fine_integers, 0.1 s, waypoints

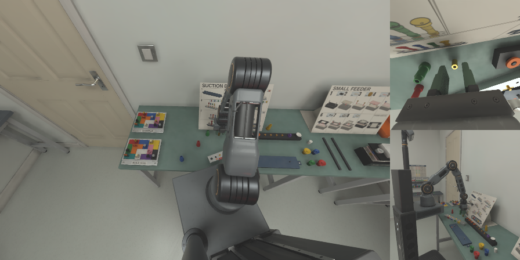R 404 -144 47, -1 0 -100, -33 -94 0, 30. Base. Camera 7 145 785, 52 -16 -84, -30 -95 0
40390,-14363,4654,30941,-5278,-112,3036,0,0,0

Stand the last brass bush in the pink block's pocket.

40407,-14299,2582,30949,-5142,42,3036,-13,0,3
